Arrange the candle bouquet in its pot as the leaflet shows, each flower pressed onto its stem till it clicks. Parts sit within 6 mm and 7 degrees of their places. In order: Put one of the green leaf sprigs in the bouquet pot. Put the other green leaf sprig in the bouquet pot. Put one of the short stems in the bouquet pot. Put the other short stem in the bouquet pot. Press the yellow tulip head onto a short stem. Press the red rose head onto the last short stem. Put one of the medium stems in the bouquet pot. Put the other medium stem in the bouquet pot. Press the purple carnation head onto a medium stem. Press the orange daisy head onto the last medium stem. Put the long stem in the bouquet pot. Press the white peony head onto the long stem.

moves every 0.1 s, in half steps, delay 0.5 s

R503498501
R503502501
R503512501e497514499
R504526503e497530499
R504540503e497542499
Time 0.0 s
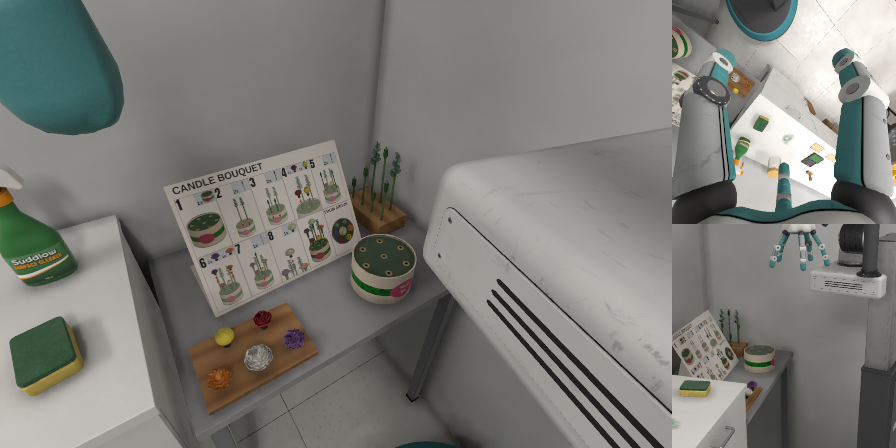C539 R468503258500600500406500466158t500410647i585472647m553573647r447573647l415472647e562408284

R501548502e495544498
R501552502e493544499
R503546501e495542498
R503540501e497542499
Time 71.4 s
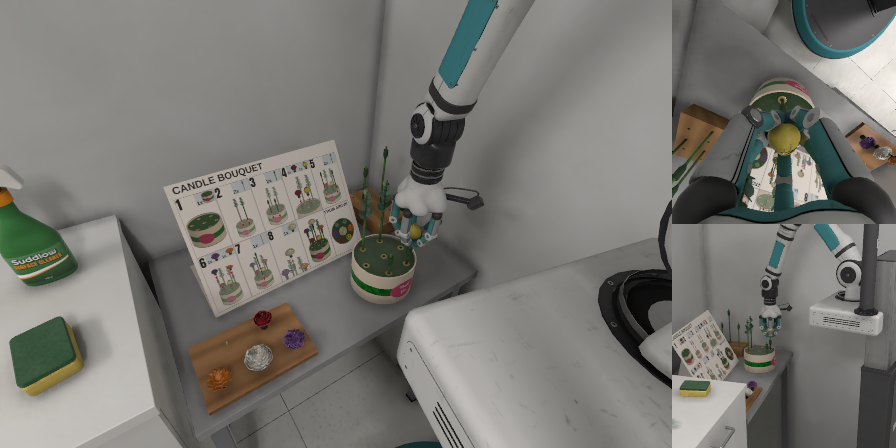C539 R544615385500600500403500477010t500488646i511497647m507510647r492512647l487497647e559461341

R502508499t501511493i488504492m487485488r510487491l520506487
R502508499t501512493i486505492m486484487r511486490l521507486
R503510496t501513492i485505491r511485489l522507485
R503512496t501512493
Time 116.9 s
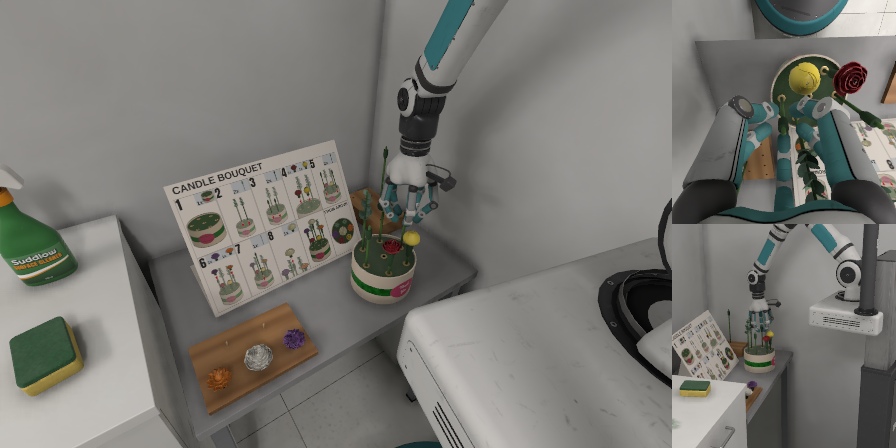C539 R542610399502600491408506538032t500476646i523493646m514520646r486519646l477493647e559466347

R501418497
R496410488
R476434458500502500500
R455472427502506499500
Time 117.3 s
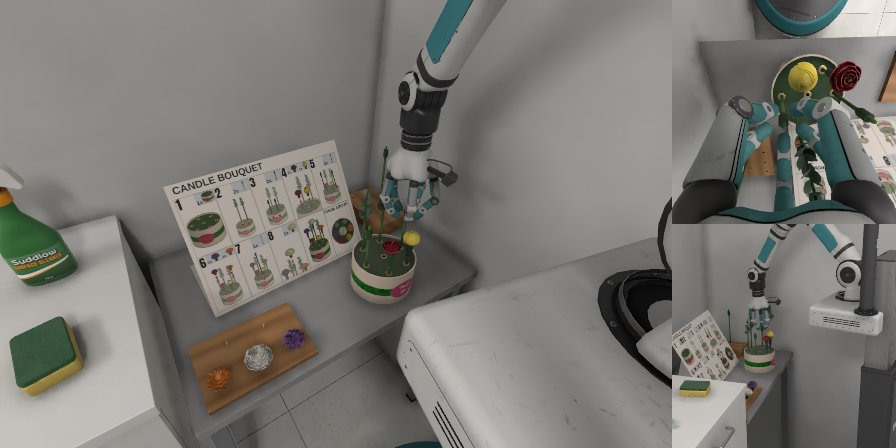C539 R542606399502600491408506538032t500476646i523493646m514519646r486519646l477493647e559465345

R440504412503508501500
R436518412503510501500
R433526415503512501500
R431530419503512501500
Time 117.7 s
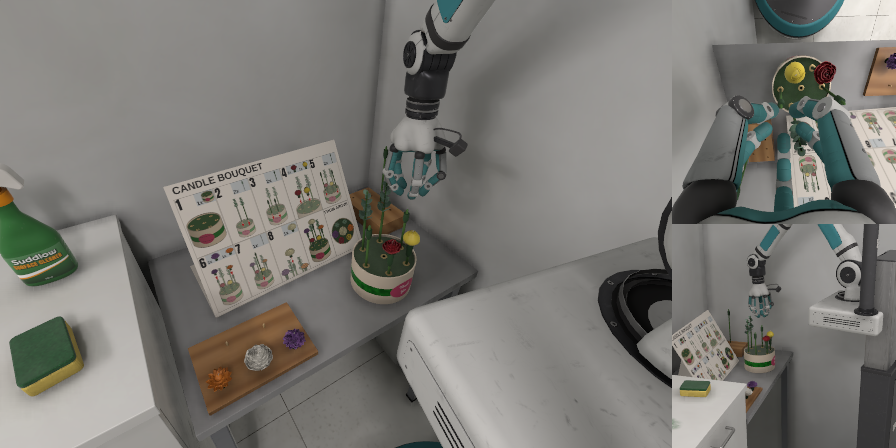C539 R542590398502600491408505539031t500476646i523493646m514519646r486519646l477493647e562457335

R430536422503512501500
R428538427504512503500
R427540430504512503500
R426542432504512503500
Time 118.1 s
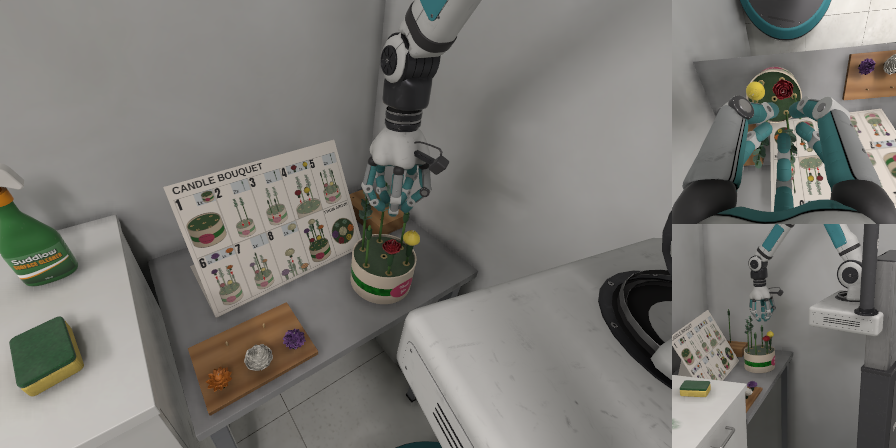C539 R528591380502600493411505545031t500476646i523493646m514519646r486519646l477493647e559452325

R424546436504512503500
R421548440504510503500
R424552445502508504500
R429552454502508504500
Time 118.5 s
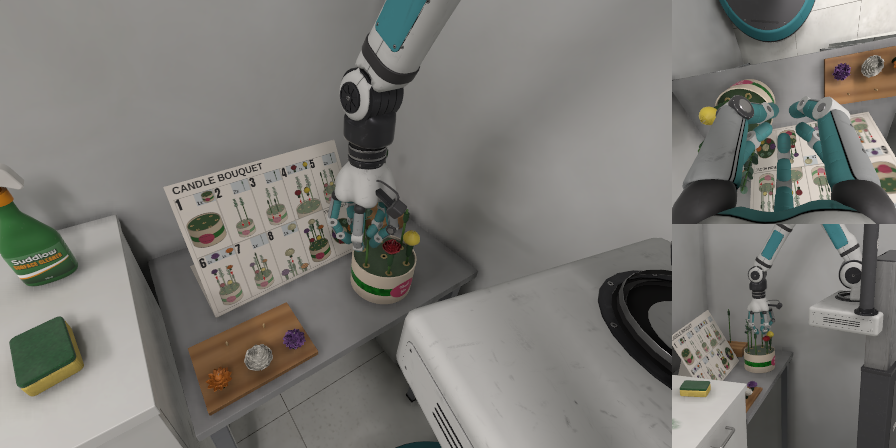C539 R513599364501600496415503553031t500476646i523493646m514519646r486519646l477493647e550452321

R443550464501506502500
R457544473
R474536484501502502500
R487526493
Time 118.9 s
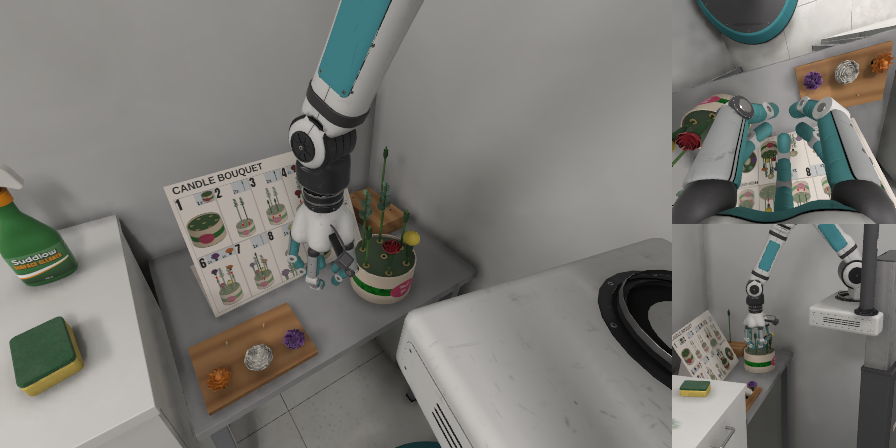C539 R496609351501600499419501559031t500476646i523493646m514519646r486519646l477493647e538457320

R498514496
hold
R502498499
hold
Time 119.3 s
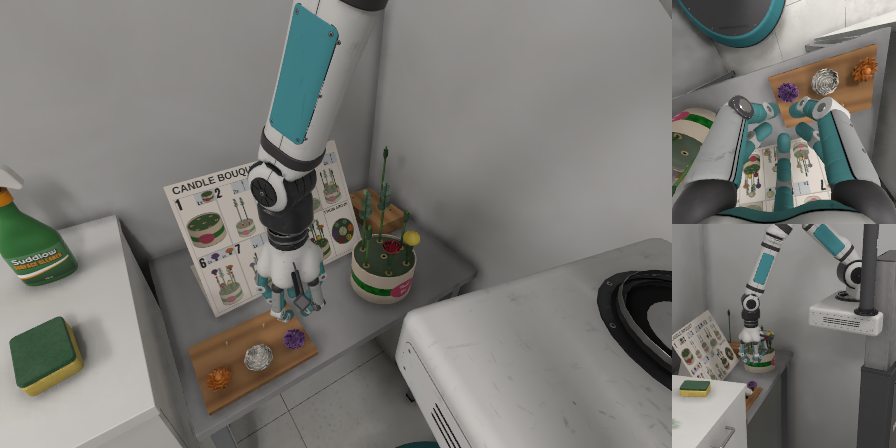C539 R484619344501600500422501562031t500476646i523493646m514519646r486519646l477493647e525465320

Rt500498500i502499500m501502500r499502500l498499500
R502506499t500495500i505498500m503505500r497505500l495498500
R502518499t500491500i508497500m505508500r495507500l491497499
R502532499t500491500i508497500m505508500r495507500l491497500
R502542499l494498500
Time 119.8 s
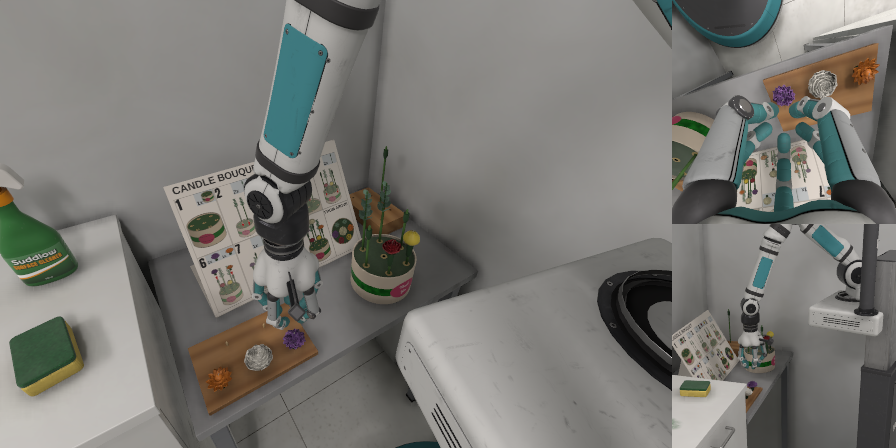C539 R483622343500600500422500562031t500476646i523493646m514519646r486519646l477493647e522468320

R503556501498500501500
R503564501
R502560499
R503552496
R502542499
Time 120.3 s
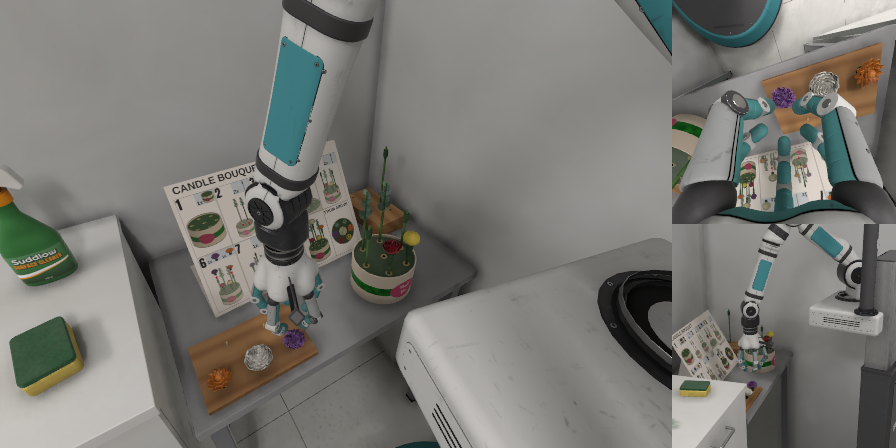C539 R483626343500600500422500562047t500468646i529490646m518525646r482525646l470490646e520471322

R502532499
R502524499
R504520498
R502510499
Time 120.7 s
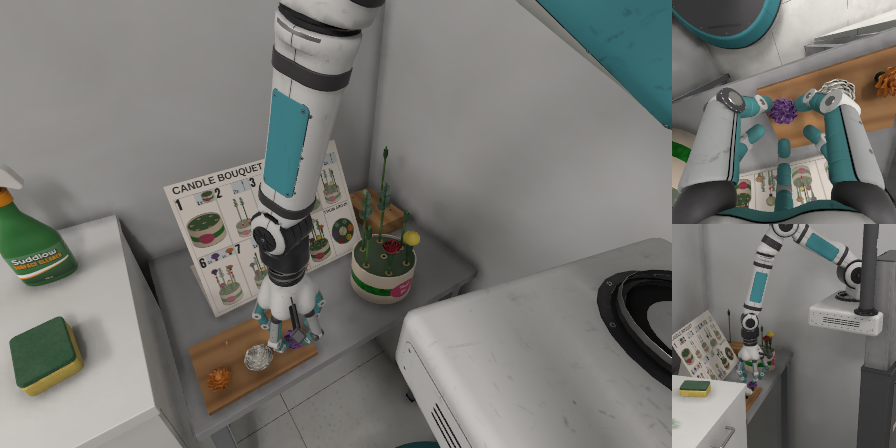C539 R483639344500600499422501563053t500465646i532489646m520528646r480528646l468489647e513481326

hold
hold
hold
Rt500503500i497501500m499498500r501498500l503501500
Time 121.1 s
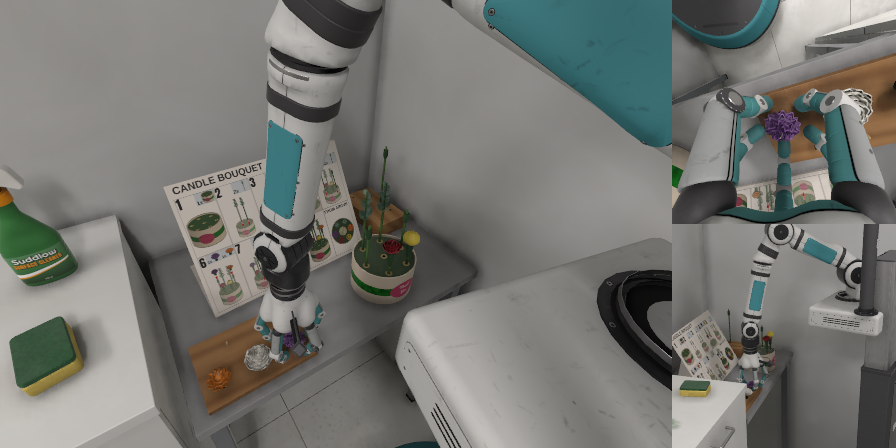C539 R483647343500600499422500563053t500465646i532489646m520528646r480528646l468489647e510487328

Rt500505500i496502500m498496500r502496500l505502500
hold
Rt500505500i496502500m498496500r503497500l505502500
Rt500505500i496501500m497497500r503497500l505502500
Rt500505500i496501500m497497500r503497500l505502500
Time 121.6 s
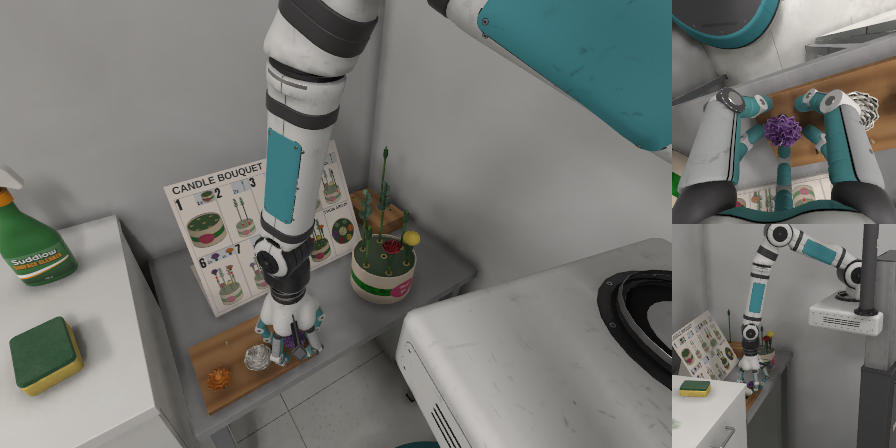C539 R483649343500600499422500562053t500465646i532489646m520528646r480528646l468489647e509488328

Rt500505500i496501500m497497500r502496500l505502500
Rt500505500i496501500m497496500r502496500l505502500
Rt500505500i496501500m498496500r502496500l505501500
Rt500505500i496502500m497496500r503496500l505501500
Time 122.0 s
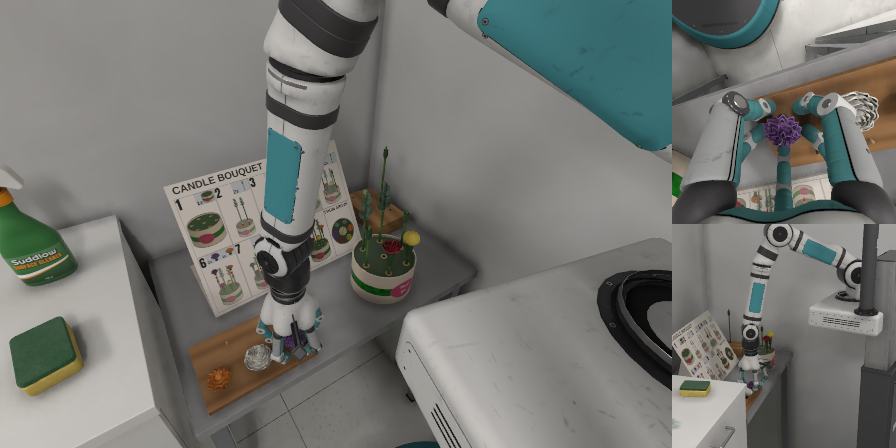C539 R483649343500600499422500562043t500471646i528491646m518524646r483524646l473491647e509488328

Rt500499500i496502500m497496500r503496500l506502500
Rt500498500i495502500m497496500r503496500l505502500
Ri495501500m497496500r503496500l506502500
Ri495501500m497495500r504496500l506502500
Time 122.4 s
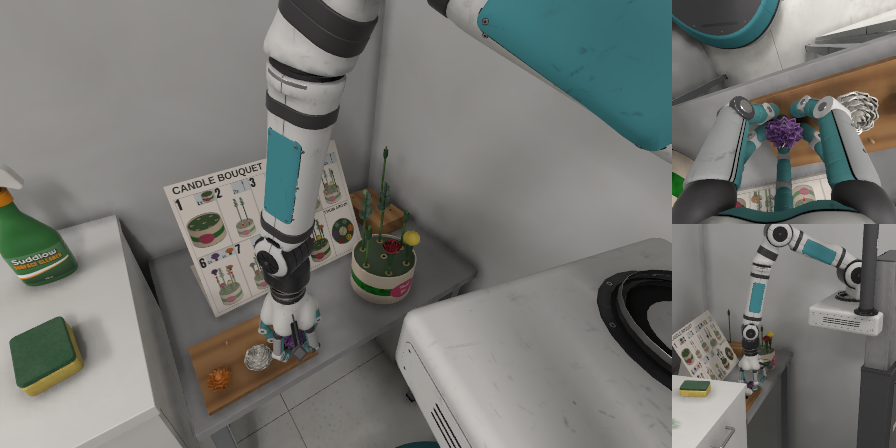C539 R483649343500600499422500562032t500477647i523492646m514520646r485520647l479493647e509488328

Ri495501500m497495500r504496500l501500499
Ri499500500m500500499r504495500
Rt500503499i496502498m497496498r502497498l507502497
Rt500507497i490504494m494492494r505492494l514504494
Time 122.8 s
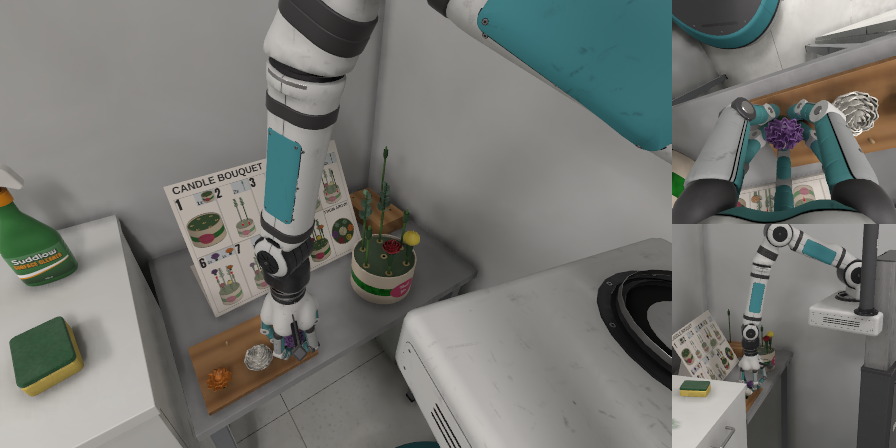C539 R483649343500600499422500562025t500478647i518494647m512516647r488516647l484495647e509488328

Rt500512494i484506490m490486490r509487489l520507489
Rt500512494i483505489m490486490r509486489l520507487
R502492499t500506497i486504492m491489493r507490493l517506490
R502484499t500502499i488503493m493492494r505493495l514505492
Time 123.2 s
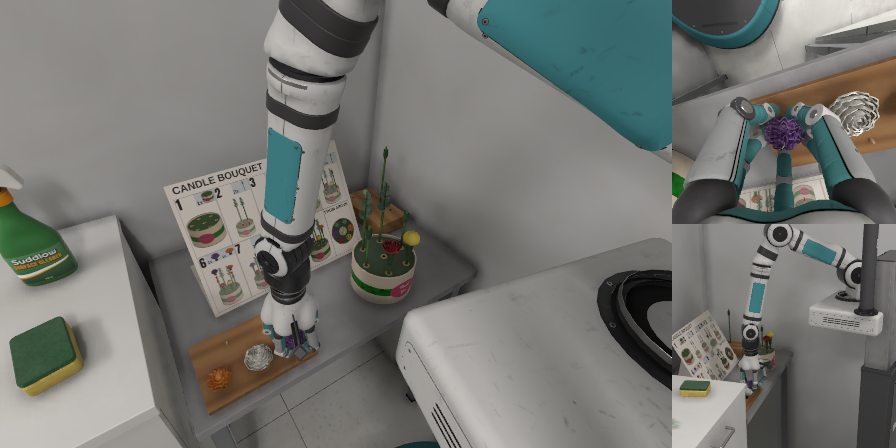C539 R483649343500600499422500562020t500477647i516495647m510513647r492512648l485495647e509488328

R504468498
R504452498l515505491
R509436504
R520426517500498500500
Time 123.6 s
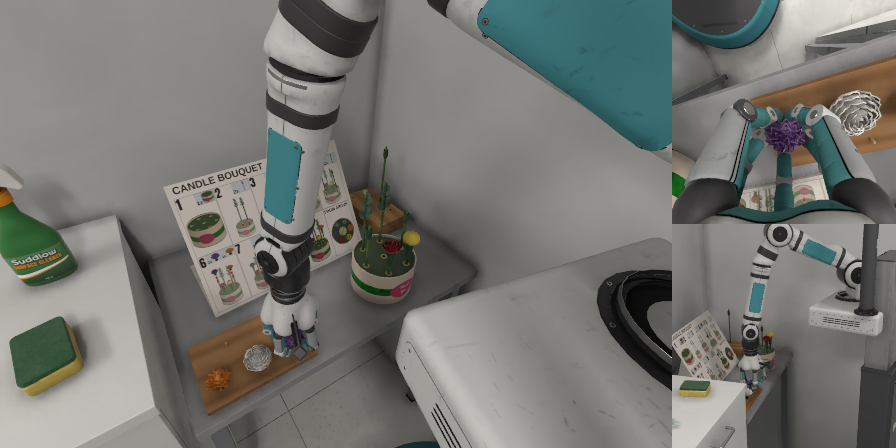C539 R483649343500600499422500562011t500484644i513496645m508510645r494509644l489497646e509488328

R535422532500494500500
R545424544500490500500t500504498i486503492m492490493r506492494l517506489
R555428553500486500500t500505498i485504491m491489492r507491494l519506488
R557430558502484499500t500507497i483504489m489488490r508490492l520507486
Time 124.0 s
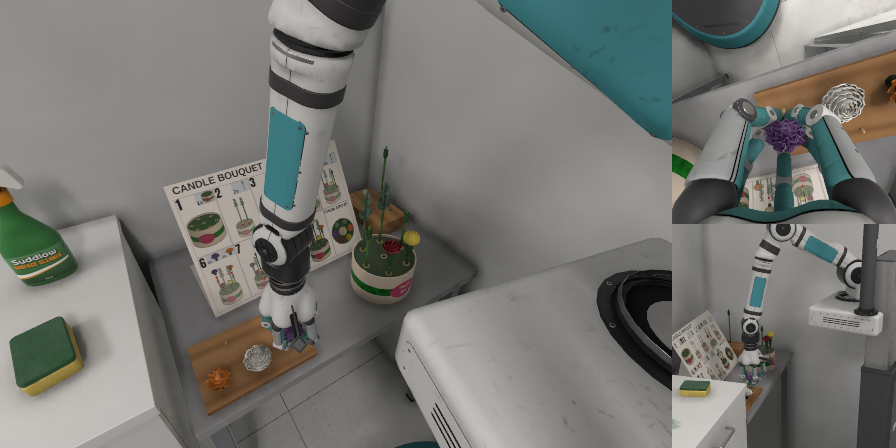C539 R483641343500600500422500562012t500483644i513496645m508510645r493509645l489497647e512483327

R558434560502484499500t500506497
R560436559500482500500
R561438561500482500500i484504491r508490493l520506487
R564440562501482497500t500505498
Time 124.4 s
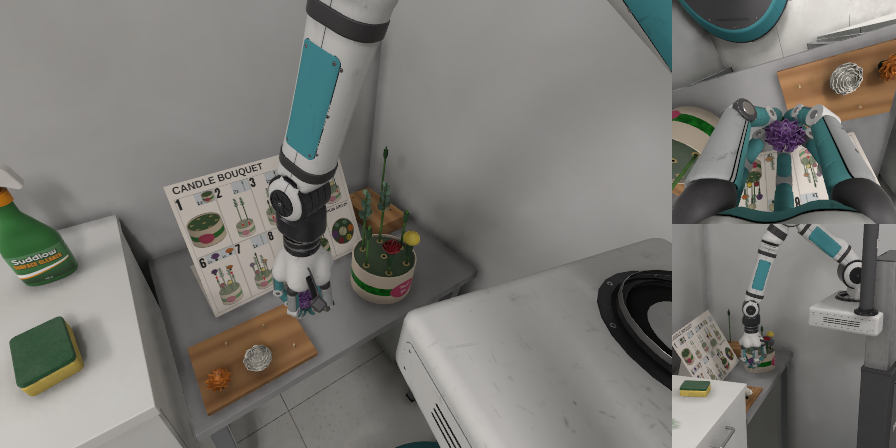C539 R490625351499600500419500558012t500483644i513496645m508510645r493509645l489497646e523471326

R563442560501484497500m489487490
R557444558502486499500i483504489
R551452550502488499500
R542460541502490499500
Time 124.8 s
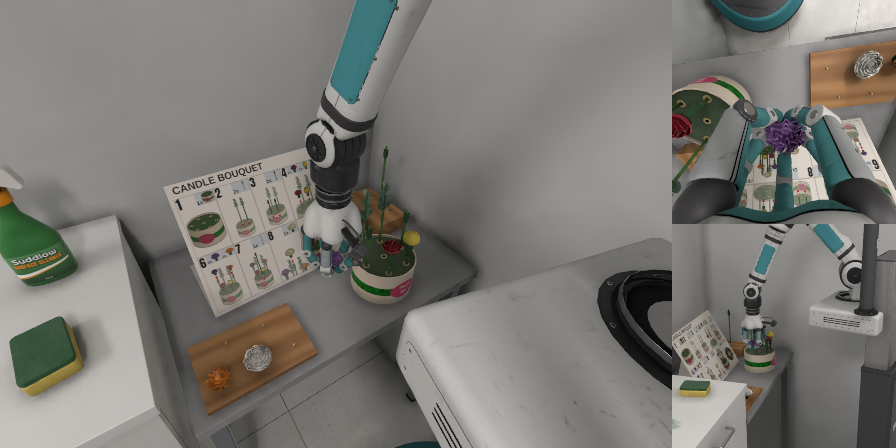C539 R503611364499600500412499547011t500484644i513496645m508510645r494509644l489497646e537461327

R533470533t500503499i486503492m491490492r507493495l518506488
R525478521499496498500t500501500i489502494m492492494r505495497l516505490
R515486512i488503494
Ri488503493
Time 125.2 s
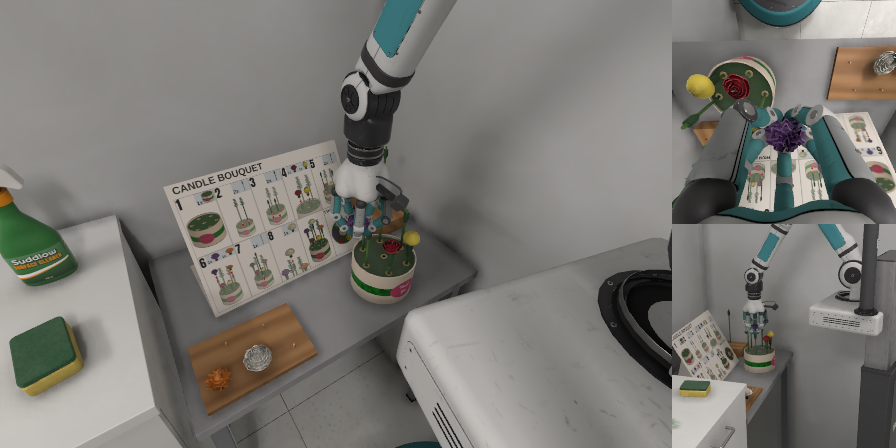C539 R515599377499600500407499537011t500484644i513496645m508510645r494509645l489497646e549455327

Rr505495496
Ri487503493
hold
R502500499
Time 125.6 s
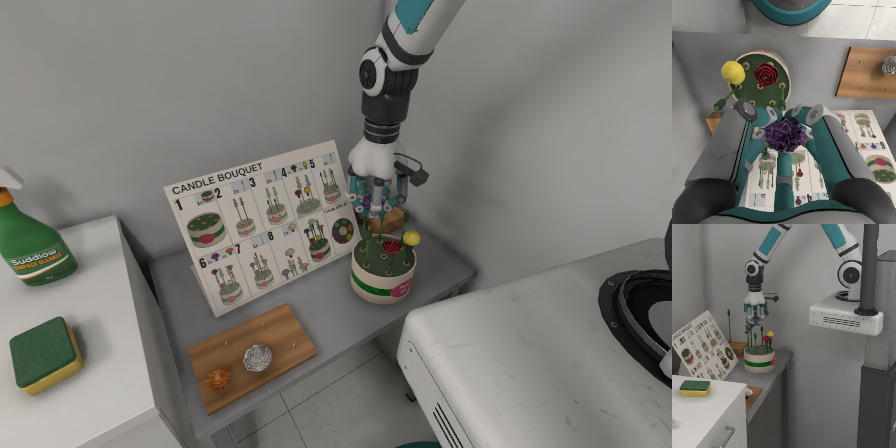C539 R521594383500600500405500532012t500483645i514496645m508510645r494510645l489497646e554453326

R503506501
R503508501r505496497
R501510502
R500510500
R500510500
R501508502
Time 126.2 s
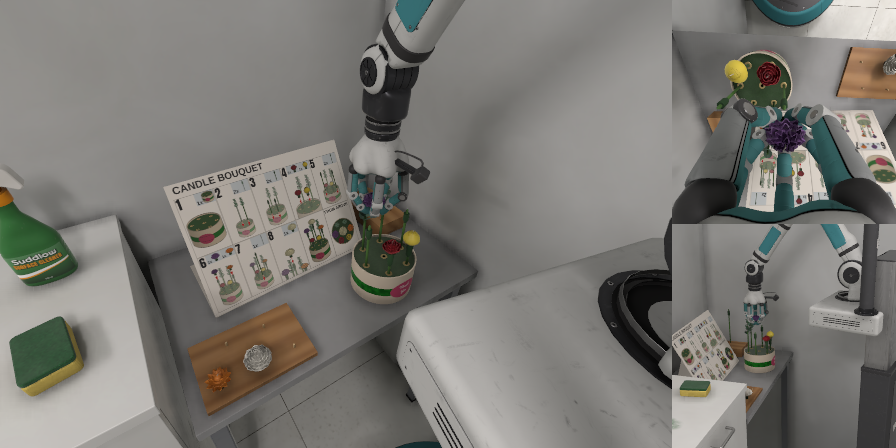C539 R521594383500600500405500532012t500483645i514496646m508510645r494510645l489497646e554453326

R501508502
R501508502l517505489
R500510500
R500510500
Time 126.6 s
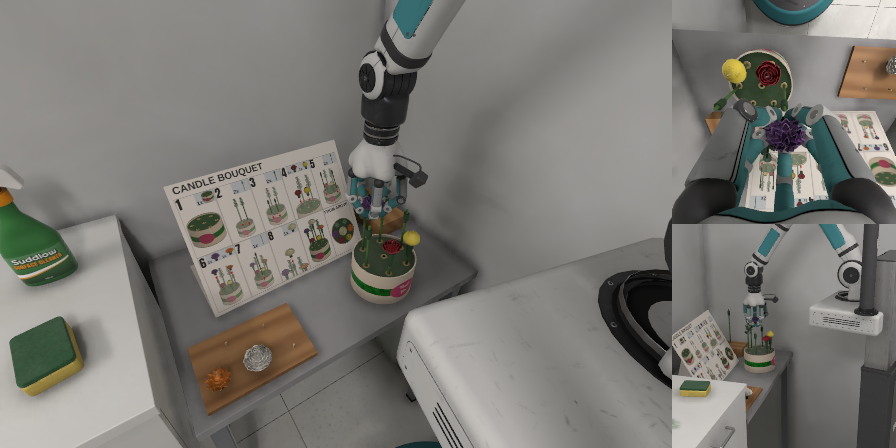C539 R521596384500600500405500533012t500483645i514496646m508510645r494510645l489497646e553454328

R502510499
R502508499
R502510499m491491493
R502510499
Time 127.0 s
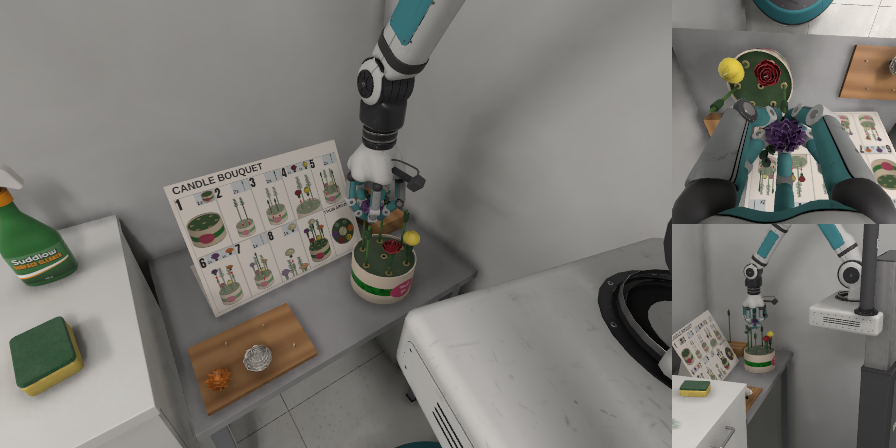C539 R520598384500600500405500533012t500483645i514496646m508510645r494510645l489497646e552456330

R504510498
R502508499
R502508499
R502508499
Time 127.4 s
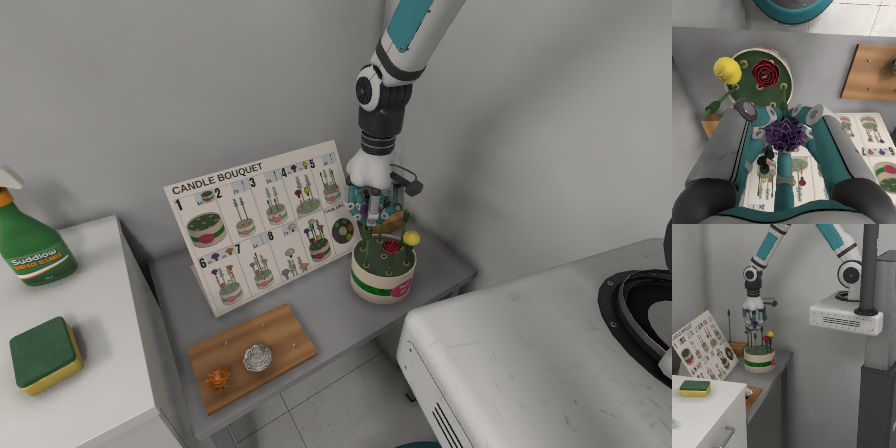C539 R520601385500600500405500533012t500483645i514496646m508510645r494510645l489497646e551457331

R504508498
R504508498
R504510498t501503498i485504491m490490492r505495496l519506488
R504510498t501505498i484504490m489489491r506493495l520506486
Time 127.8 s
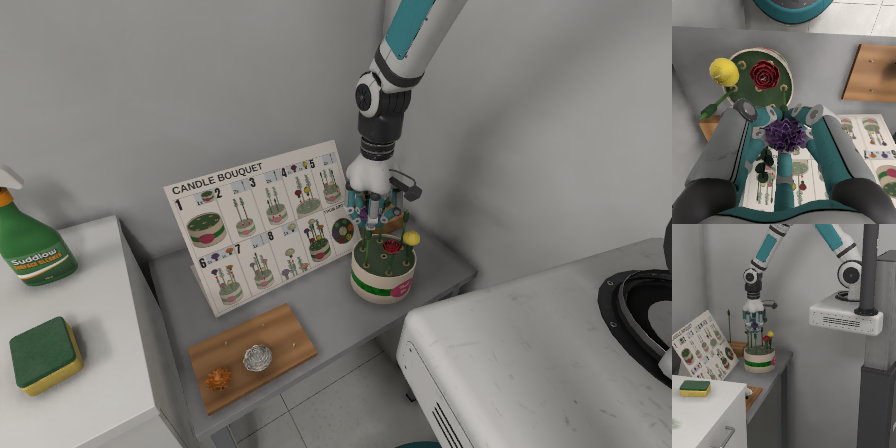C539 R520603385500600500405500533012t500483645i514496646m508510645r494510645l489497646e550458333

R504510498t501505497i482505488m488487489r507492494l522507484
R504512498i482505489l522507485
R504514498t501504498i484504490
R502498499t501503499
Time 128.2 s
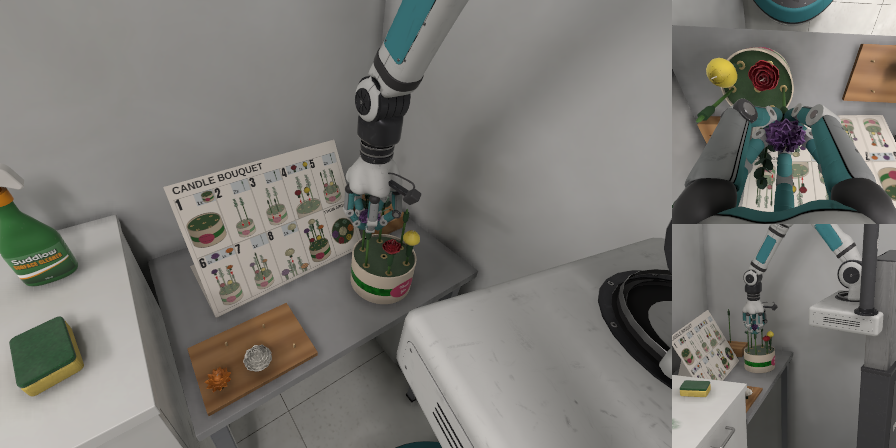C539 R520605385500600500405500533012t500483645i514496646m508510645r494510645l489497646e550459334

Rt501503499r507493495l522506485
hold
Rt501504498m489488490
Rt501504498l522506484
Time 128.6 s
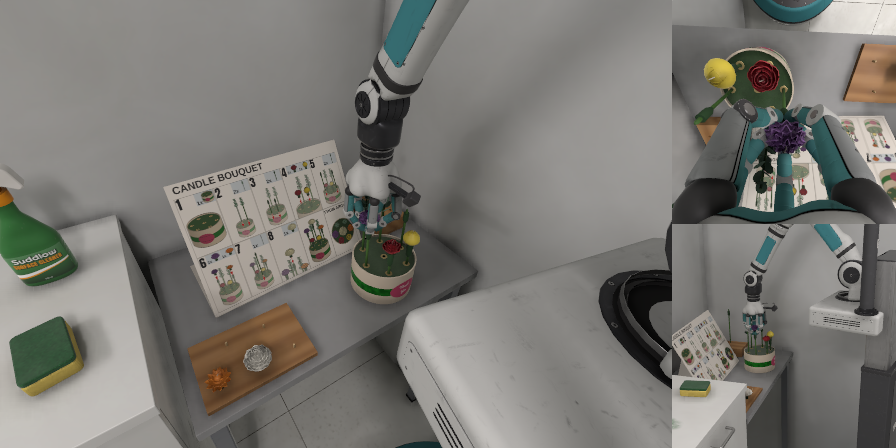C539 R520606385500600500405500533010t500484643i513496645m507510644r494509644l489497646e549459334

Rt501504498i483505490r507494495
Ri484504491m489488491l521506485
R504498498t500502499i492502496m495494496r503497498l511503494
Rt500499500i499500500m499500500r500499500l500500501
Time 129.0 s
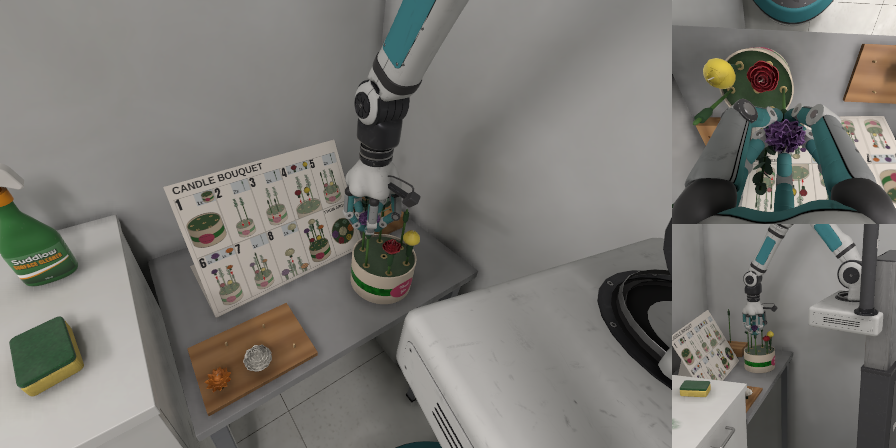C539 R520606385500600500405500533010t500484644i514496645m507510645r494509645l489497646e549460334

Ri501500500m500500499r499500500l499500500
Rt500499500m500500499r500501500
Ri501500499m500501499r500501499l500500498
Rt500499499i501499499r499501499l499500499
Rt500494500i506498500m503505500r497505500l495498500
Rt500489501i511496501m508511501r492511501l486495500
Rt500486502i513495501m509512502r490513502l483494500
Rt500487502i512496501m509512502r490513502l484494501
Rt500493501i508497501
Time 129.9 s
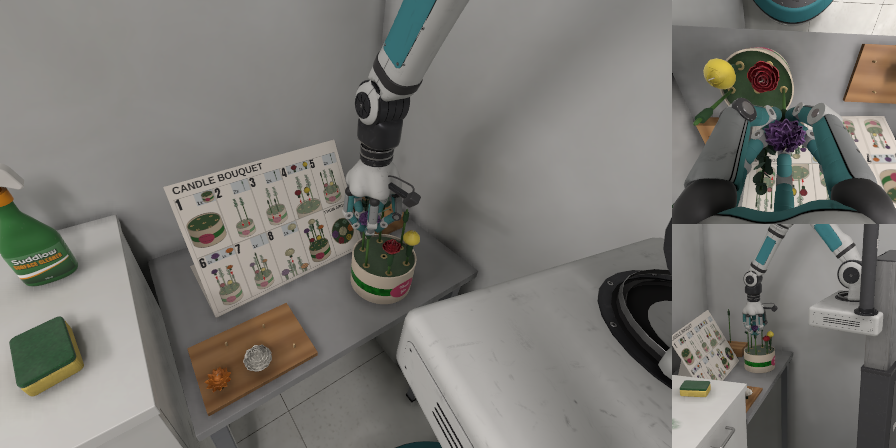C539 R520606385500600500405500533014t500482645i515496646m509512645r493511645l487497646e550459334

hold
Rt500501500r498502500
hold
R502492499
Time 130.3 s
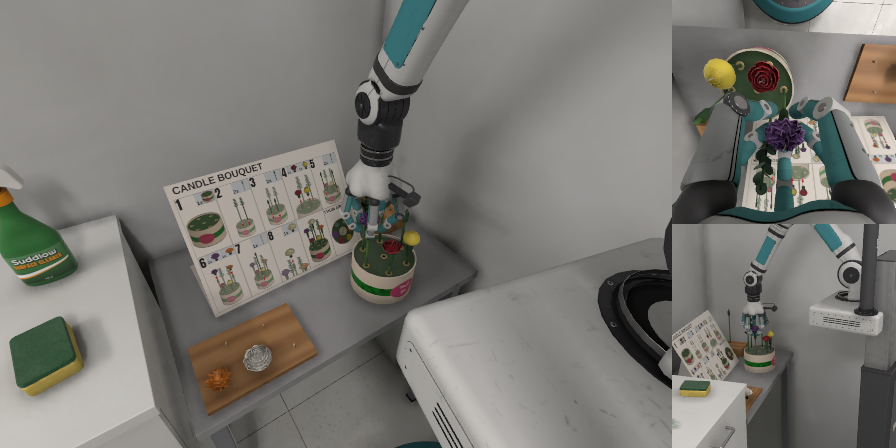C539 R520606385500600500405500533035t500471645i524492646m514520645r487519645l477493646e550459334

R504482498i501500500
R504464498
R504450498
R497436495
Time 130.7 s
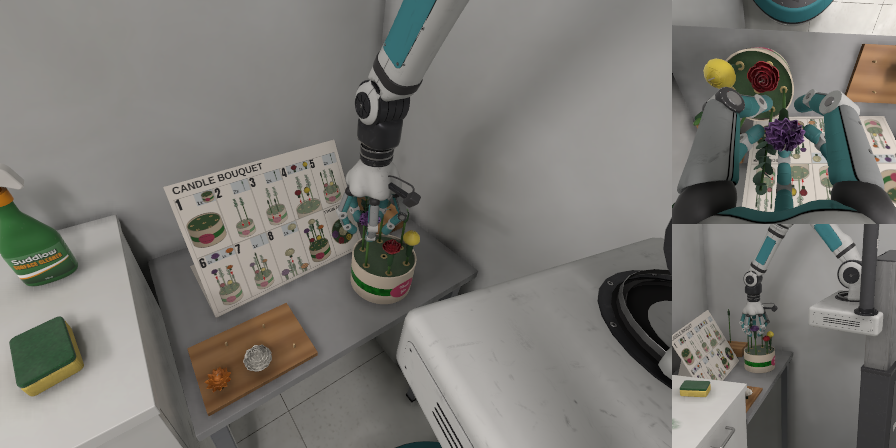C539 R520606385500600500405500533053t500465646i532490647m520527647r480528647l467489647e550459334

R491426487
R470442468500498500500
R445476447498494501500
R427504434498492501500
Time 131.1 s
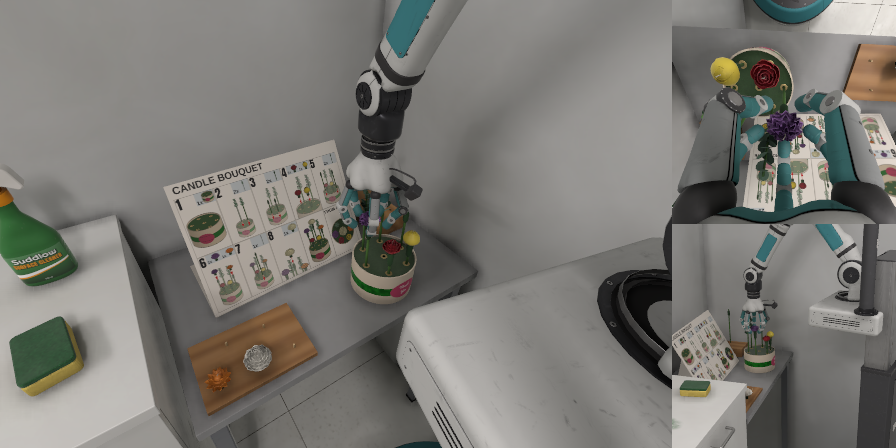C539 R520601385500600500405500533053t500466646i533490647m520528647r480528647l467489647e551457332

R424516432499492503500
R425522431497492504500
R427526430497490504500
R428528431497490504500
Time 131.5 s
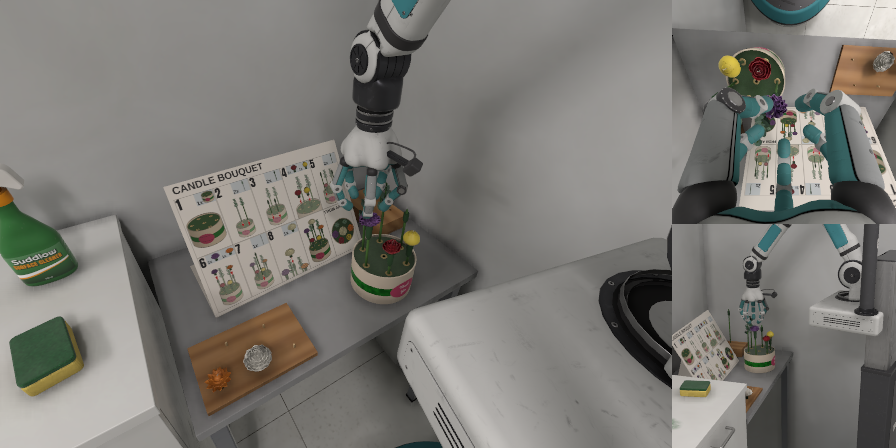C539 R515588380500600500405500531053t500466646i533490647m520528647r480528647l467489647e554452323

R428530431497490504500
R429532433497490504500
R429534433497488504500
R429534433497488504500
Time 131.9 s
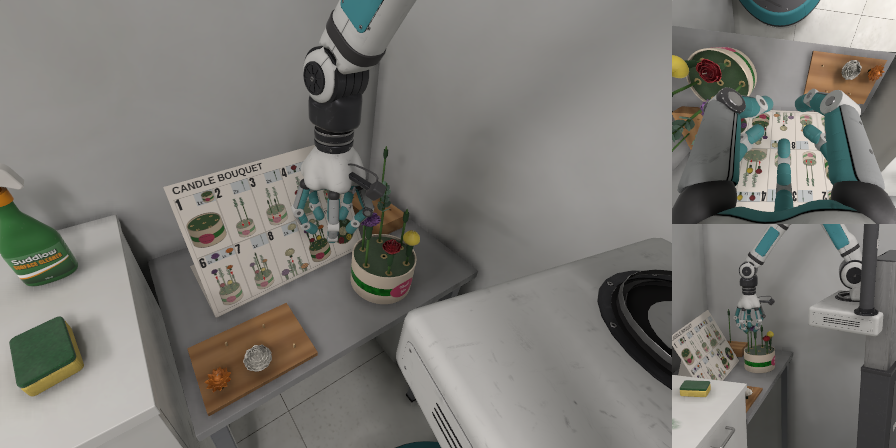C539 R499592366499600499403499526053t500466646i533490647m520528647r480528647l467489647e548452319

R429536433497490504500
R430538435499492503500
R431540437499492503500
R434542438497492504500
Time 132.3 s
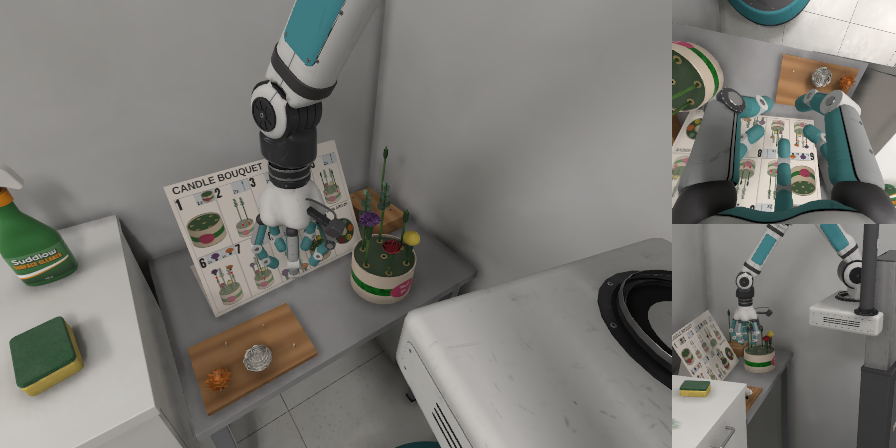C539 R483599351498600498402498518053t500466646i533490647m520528647r480528647l467489647e537456317

R438544442497492504500
R450542452499494503500
R463540463499496503500
R475534474
